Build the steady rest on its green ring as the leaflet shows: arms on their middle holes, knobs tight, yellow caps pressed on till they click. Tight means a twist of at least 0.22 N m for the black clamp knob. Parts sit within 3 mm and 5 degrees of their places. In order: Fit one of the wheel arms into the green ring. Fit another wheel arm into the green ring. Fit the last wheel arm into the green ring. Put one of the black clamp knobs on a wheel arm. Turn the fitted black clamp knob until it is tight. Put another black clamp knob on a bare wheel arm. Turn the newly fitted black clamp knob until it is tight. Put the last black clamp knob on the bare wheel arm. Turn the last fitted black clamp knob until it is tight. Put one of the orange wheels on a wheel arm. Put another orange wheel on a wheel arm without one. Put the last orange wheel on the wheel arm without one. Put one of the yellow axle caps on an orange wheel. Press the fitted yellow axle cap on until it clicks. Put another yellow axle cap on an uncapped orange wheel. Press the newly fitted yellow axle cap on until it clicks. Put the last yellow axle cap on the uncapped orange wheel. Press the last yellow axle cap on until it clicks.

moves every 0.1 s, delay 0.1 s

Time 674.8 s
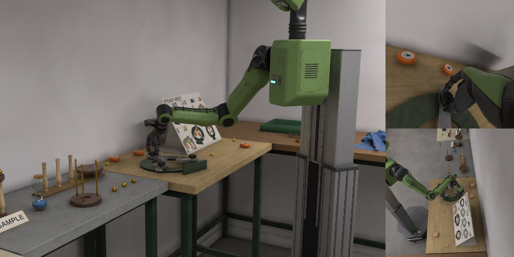C511 R455626762500600500460500591010t503529625i529563625m507545569r490542562e538582757

Rt514513496i491488495
Rt514514496i492487495
Rt513516495i494486495
Rt511517495i498485496
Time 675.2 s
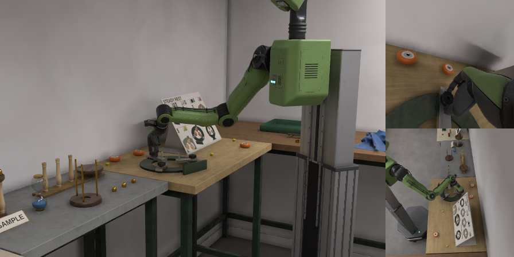C511 R455627762500600500460500591016t511524625i518566625m507545569r490542562e538582757

Rt505500499i498502500
Rt502497499i499505500
Rt501496500i499505500
Rt495498500i504503500
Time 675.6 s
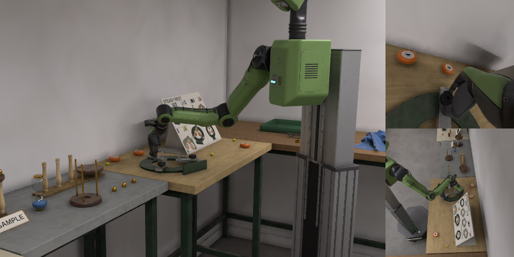C511 R455626762500600500460500591021t516521624i515569625m507545569r490542562e538582757

Rt487501500i512499500
Rt482507500i518494500
Rt483509500i515492500
Rt493511500i507491499
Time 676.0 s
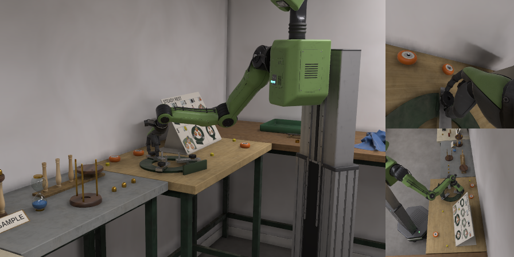C511 R455626762500600500460500591018t501523624i529568625m507545569r490542562e538582757

Rt504513500i497488498
Rt512516499i492485496
Rt514510500
Ri492488496
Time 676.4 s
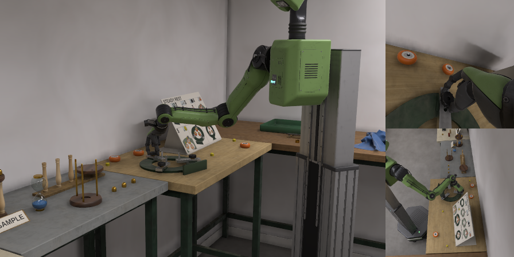C511 R455626762500600500460500591005t499533625i532560625m507545569r490542562e538582757

Rt513508499i492489496
Rt513509497i491489495
Rt514510497i491489495
Rt514511496i491488495
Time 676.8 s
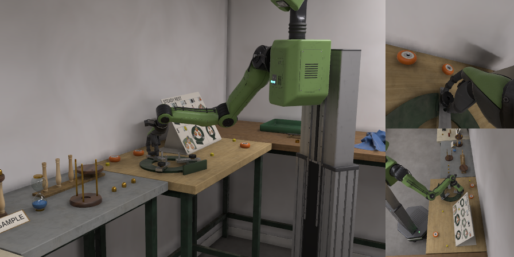C511 R455626762500600500460500591010t504529625i528563625m507545569r490542562e538582757

Rt514513496i492487495
Rt513515495i493486495
Rt512517495
Rt505501499i496502500
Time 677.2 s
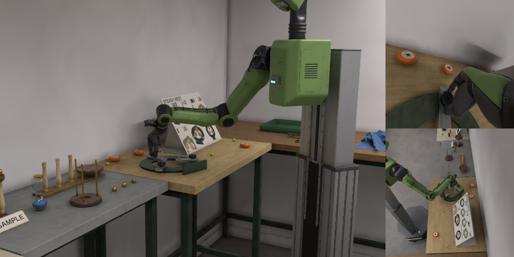C511 R455627762500600500460500591016t512524625i518566625m507545569r490542562e538582757

Rt503499499i499504500
Rt501497499i499506500
Rt498498500i502504500
Rt490500500i509501500
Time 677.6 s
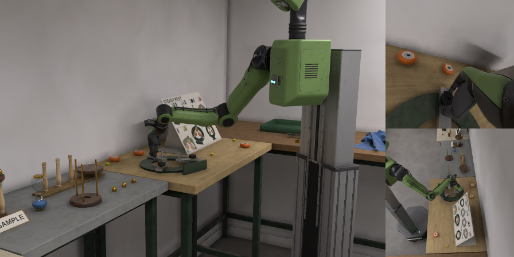C511 R455626762500600500460500591022t517521624i515570625m507545569r490542562e538582757

Rt483504500i516496500
Rt481509500i517492500
Rt488510500i510491500
Rt500512500i501489499
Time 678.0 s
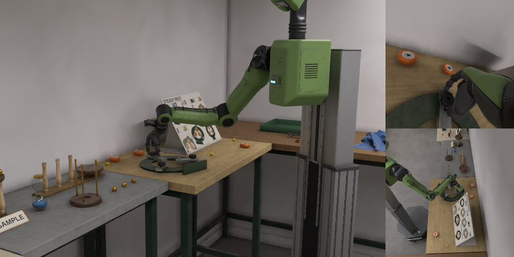C511 R455626762500600500460500591016t498525625i532566625m507545569r490542562e538582757

Rt510515499i494486497
Rt512515498i491485495
Rt512508499i492488496
Rt512507499i492489496
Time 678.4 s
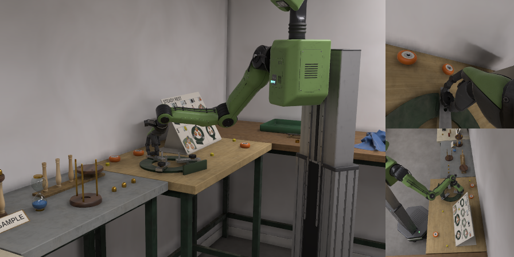C511 R455626762500600500460500591004t500533624i532560625m507545569r490542562e538582757

Rt513507499i492489496
Rt513509498i491489495
Rt514510497i491489495
Rt514512496i491488495
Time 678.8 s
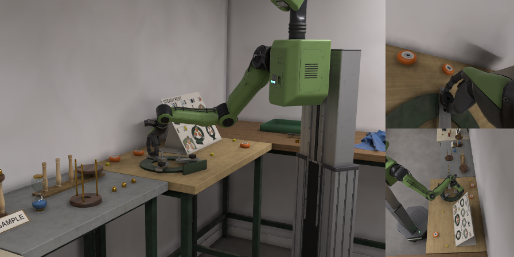C511 R455626762500600500460500591011t504528625i526564626m507545569r490542562e538582757

R500500499t514514495i493487495
Rt512516495i495486495
Rt510517495
Rt504499500i498502500
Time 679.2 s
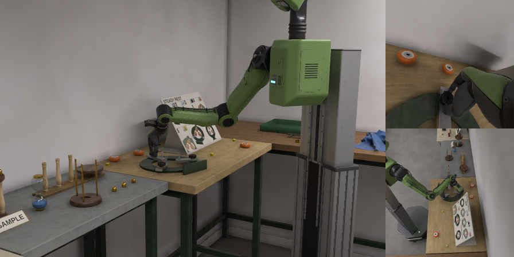C511 R455627762500600500460500591017t514524625i516566625m507545569r490542562e538582757

Rt502496500i499506500
Rt500496500
Rt494498500i506503500
Rt485503500i514498500
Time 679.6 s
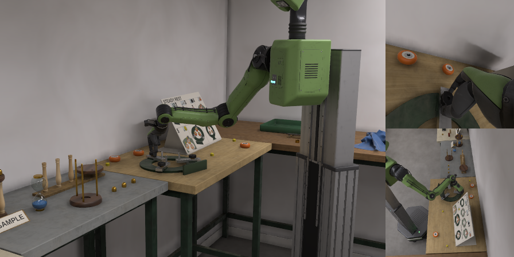C511 R455626762500600500460500591023t516520625i514571625m507545569r490542562e538582757

Rt481508500i518493500
Rt485510500i513491500
Rt495511499i504490499
Rt506513499i496487497
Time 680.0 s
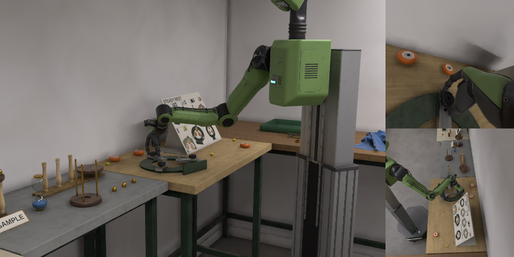C511 R455626762500600500460500591012t496527625i533564625m507545569r490542562e538582757

Rt512515499i492485496
Rt513508500i492488497
hold
Rt512508499i493489496
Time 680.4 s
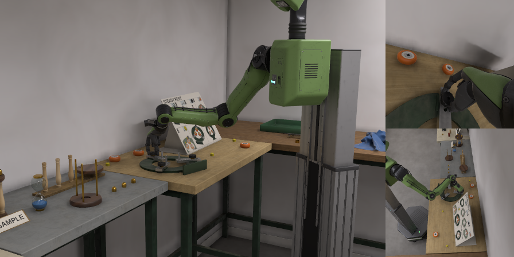C511 R455626762500600500460500591006t501532625i531561626m507545569r490542562e538582757

Rt511509498i493488495
Rt512509498i493488495
Rt512510498i492488495
Rt512511497
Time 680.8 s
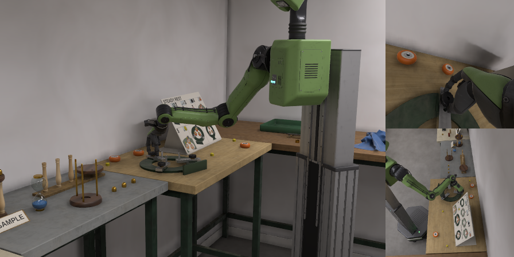C511 R455626762500600500460500591010t503529625i528563625m507545569r490542562e538582757

Rt512512497i494487495
Ri495487495
Rt501499500i499501500
Rt499497500i501504500
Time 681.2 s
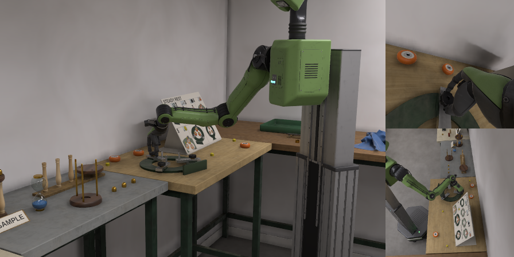C511 R455627762500600500460500591015t508525625i522565625m507545569r490542562e538582757

Rt498496500i503504500
Rt497498500i504502500
Rt494501500i507499500
Rt491505500i509495500
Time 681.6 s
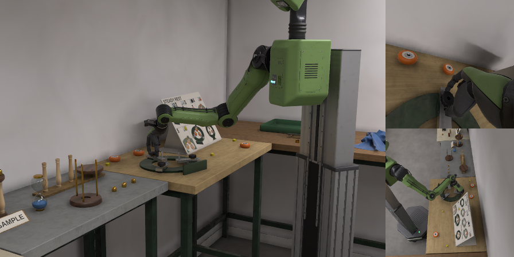C511 R455626762500600500460500591020t505522625i526569626m507545569r490542562e538582757

Rt491507500i508494500
Rt496508499i503493499
Rt504511500i496490498
Rt511514499i491486496
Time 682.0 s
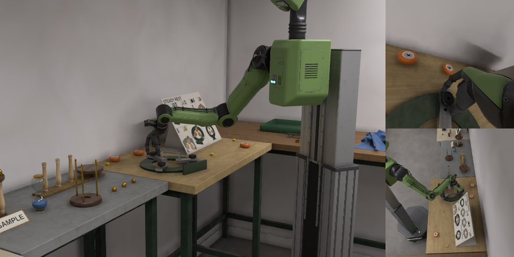C511 R455626762500600500460500591009t496530624i534562625m507545569r490542562e538582757

Rt512514499i491485496
Rt513508500i493488497
hold
Ri493488496
Rt511509499
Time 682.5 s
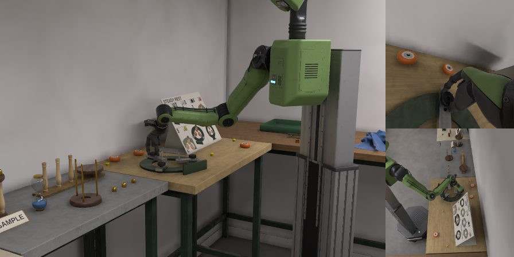C511 R455626762500600500460500591007t500531625i532561626m507545569r490542562e538582757

hold
Rt511510499
Ri494488495
hold
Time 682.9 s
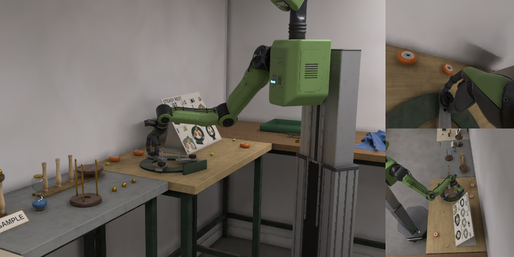C511 R455626762500600500460500591008t501530625i531562626m507545569r490542562e538582757

hold
Rt505510499i496490497
Rt498502499i500498499
Rt495498499i503503500
Rt498496500i501504500
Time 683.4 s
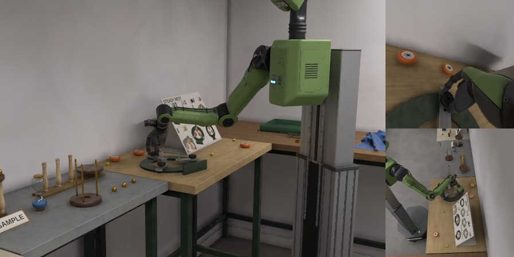C511 R455626762500600500460500591009t501530625i531562625m507545569r490542562e538582757

Rt504493500i495506500
Rt511492500i488507500
Rt515493500i485506500
Rt499501500i501499500
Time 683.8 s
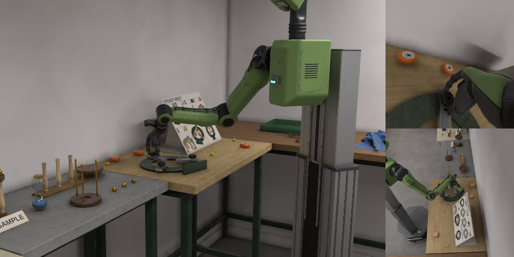C511 R455626762500600500460500591018t503524625i527569625m507545569r490542562e538582757

Rt502500500i498501500m500499503r500499502
Rt505500500i497502500m500499505r500499504
Ri492503500r500499504
hold
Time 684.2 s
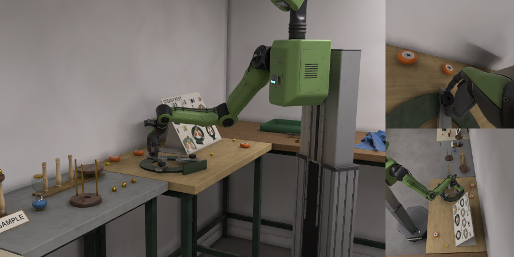C511 R455626762500600500460500591020t509522625i521571626m507544572r490541564e538582757

R500500499500498500500i498501500
R500500498i499500500
hold
R500500499
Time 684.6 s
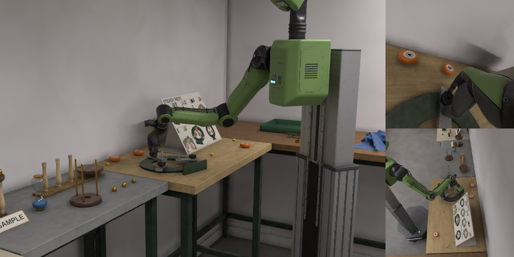C511 R455627761500600500458500591022t515521625i516573626m507544574r490541566e538582757

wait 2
Rt500506500i500495500
hold
Rt500506500i500494500
Rt500501500i500498500
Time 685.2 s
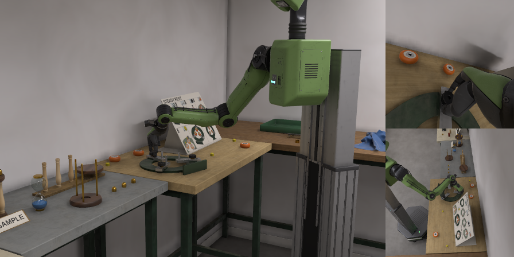C511 R455627761500600500458500591018t515524625i515570626m507544574r490541566e538582757

Rt500507498i500493498m500500499r500500499
Rt501512497i501488497m500500497r500500497
Rt501516496i502485496
Rm500500497r500500497
Rt501516496m500500497r500500497
Ri502485496m500500497
Rm500500497r500500497
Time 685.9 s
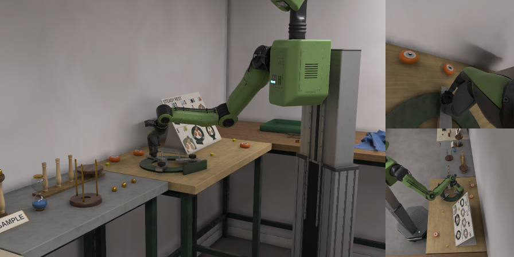C511 R455627761500600500458500591016t515525624i515569625m507544570r490541562e538582757

hold
Rm500500497r500501497
hold
hold
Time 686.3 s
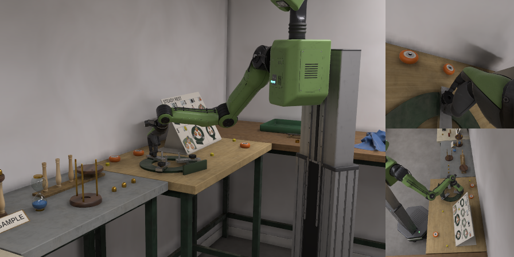C511 R455627761500600500458500591016t515525624i515568625m507544567r490541559e538582757

Rm500501497r500501498
hold
hold
hold
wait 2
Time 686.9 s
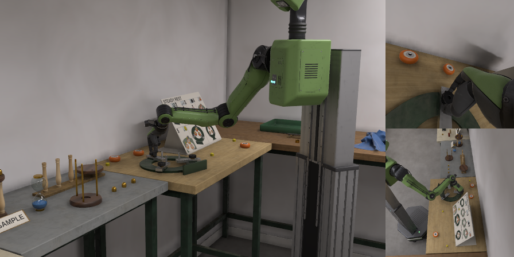C511 R455627761500600500458500591016t515525624i515568625m507545563r490542556e538582757

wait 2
Rt501508498i501493498m500500501r500500501
Rt500496500i500504500m500500502r500499502
Rt498495500i502505500m500500503r500499503
Rt492498500i508503500m500500503
Rt485503500i514497500r500500502
Rt482508500i516492500m500500502r500500502
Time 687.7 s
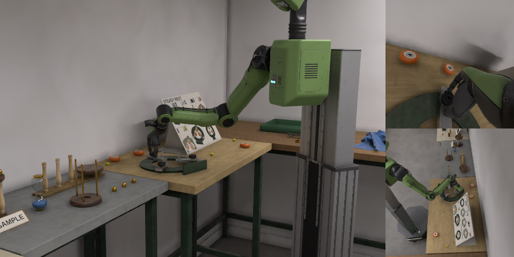C511 R455627761500600500458500591022t511521625i520572625m507545566r490541559e538582757

Rt488509500i511491500
Rt498511500i502490499m500500502
Rt508514499i494487497r500500501
Rt512516499i491485496
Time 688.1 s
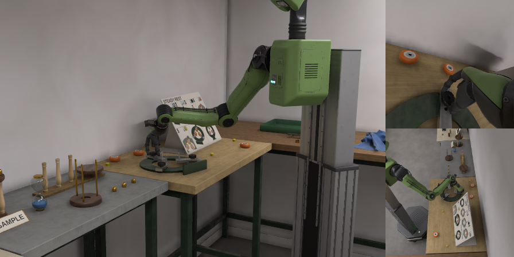C511 R455627761500600500458500591007t497531625i533562625m507545568r490541561e538582757

Rt514509500i493488497
Rt514508499i493489496r500500501
Ri492489496m500500501
Rt514510497i491488495
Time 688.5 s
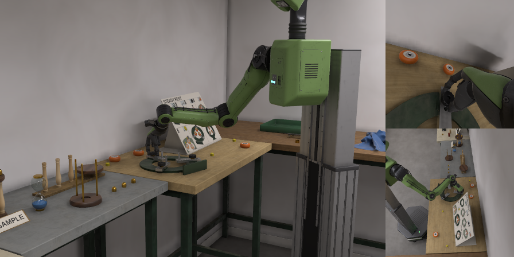C511 R455627761500600500458500591008t501531625i531563626m507545569r490541562e538582757

Rt514511497i491488495
Rt515512496i492487495
Rt514514496i492487495
Rt514515495i494485495
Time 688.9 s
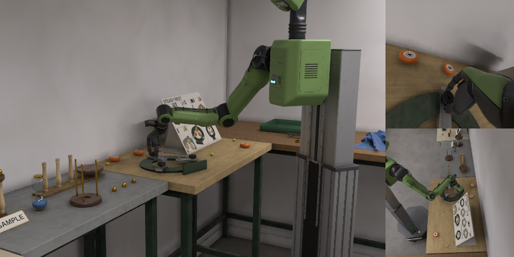C511 R455627761500600500458500591014t508526625i522567626m507545570r490541562e538582757

hold
Rt505499500i497501500
Rt503496500i498505500
Ri499505500
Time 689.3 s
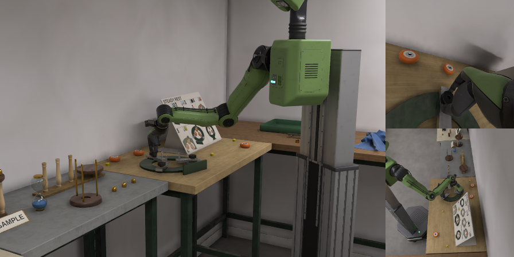C511 R455627761500600500458500591017t515525625i515568625m507545570r490541562e538582757

Rt496497500i505503500
Rt487501500i513499500
Rt481506500i518494500
Rt482509499i515491500
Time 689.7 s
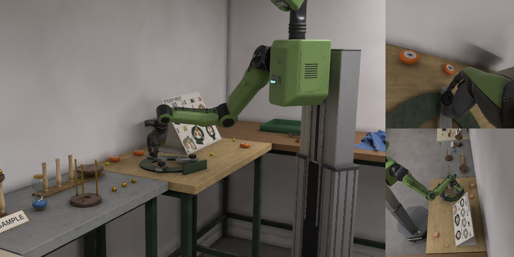C511 R455627761500600500458500591022t508521625i523572626m507545570r490541562e538582757

Rt493511499i507490499
Rt504513500i497488498
Rt512515499i492485496
Rt514510500i492488497
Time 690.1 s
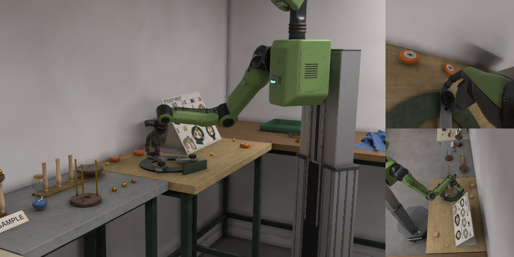C511 R455627761500600500458500591006t498532625i533561625m507545570r490541562e538582757

hold
Rt513508499i492489496
Rt513509498i491488495
Rt514510497i490488495
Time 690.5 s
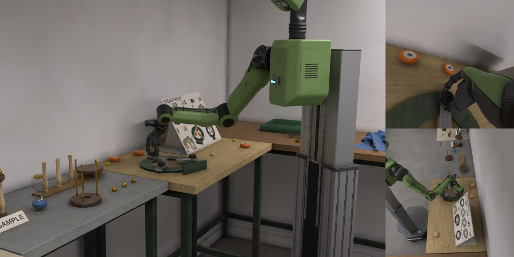C511 R455627761500600500458500591008t502531625i530563626m507545570r490541562e538582757

Rt515512496i491488495
Rt515514496i492487495
Rt513515495i493486495
Rt511517495
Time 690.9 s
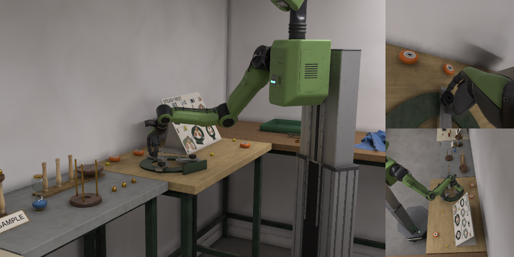C511 R455627761500600500458500591015t509526625i522567626m507545570r490541562e538582757

Rt505500500i496501500
Rt503498500i498503500
Rt502496500i499505500
Rt499497500i502503500
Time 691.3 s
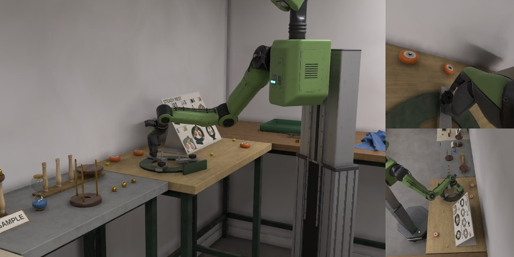C511 R455627761500600500458500591019t516523625i515570626m507545570r490541562e538582757

Rt490499500i509501500
Rt483504500i516496500
Rt481509499i517492499
Rt488510499i511491499
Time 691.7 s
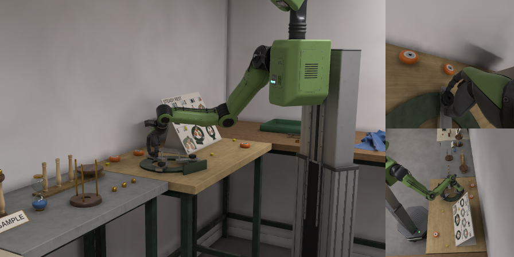C511 R455627761500600500458500591020t504523625i527571626m507545570r490541562e538582757

Rt499512500i501489499
Rt509514499i493486497
Rt512515499i491485496
Rt514509500i493488497
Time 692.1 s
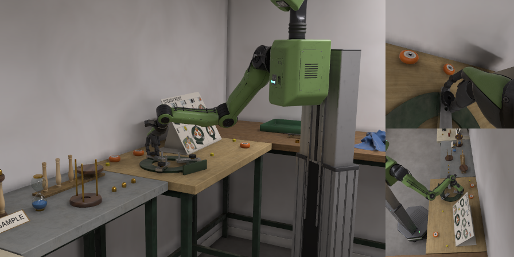C511 R455627761500600500458500591005t498533625i532562625m507545570r490541562e538582757

Rt514508499i493489496
Rt514508499i491489496
Rt514510497
Rt514511496i491488495
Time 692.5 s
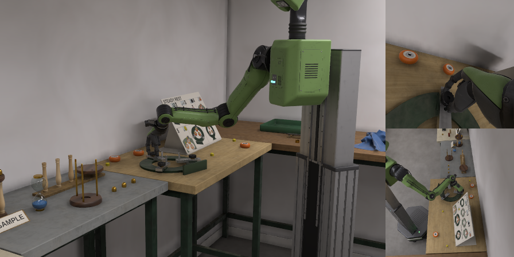C511 R455627761500600500458500591010t503529625i528564626m507545570r490541562e538582757

Rt514513496i492487495
Rt514515495i492486495
R500500499t512516495i494485495
Rt511517495i497485496
